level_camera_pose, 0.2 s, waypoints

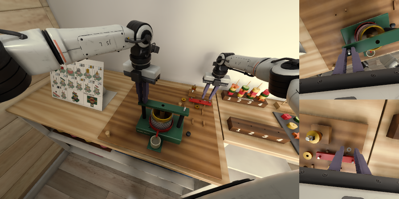R 380 501 526, 0 100 0, 95 0 -30, 32. L -29 346 349, 0 100 0, 88 0 -47, 14. Base. Head -14 45. Camera 549, 0 71 71, 100 0 0
R595625382500600500595500470032 L493587337500600500588500453014 B500500500 E500500

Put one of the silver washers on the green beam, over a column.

L493587337500600500588500453025 E501500
